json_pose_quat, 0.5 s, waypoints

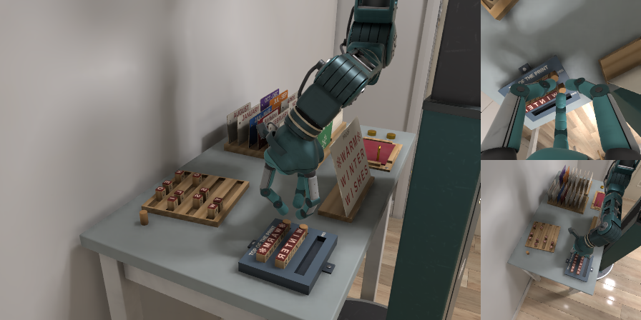R 85 275 69, 2 -11 -99, -77 -63 6, 19, tips 0 -18 153, 15 9 152, -15 9 152. Base. Camera -238 854 472, 55 -72 -43, -80 -60 -1
{"arm": {"position": [0.085, 0.275, 0.069], "rotation": [0.045, 0.903, -0.426, 0.030], "gripper": 0.019, "thumb": [0.000, -0.018, 0.153], "index": [0.015, 0.009, 0.152], "middle": [-0.015, 0.009, 0.152]}, "base": [0.000, 0.000, 0.000]}

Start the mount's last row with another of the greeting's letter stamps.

{"arm": {"position": [0.268, 0.298, 0.066], "rotation": [0.149, 0.906, -0.381, 0.114], "gripper": 0.024, "thumb": [0.000, -0.021, 0.152], "index": [0.018, 0.010, 0.153], "middle": [-0.017, 0.010, 0.153]}}
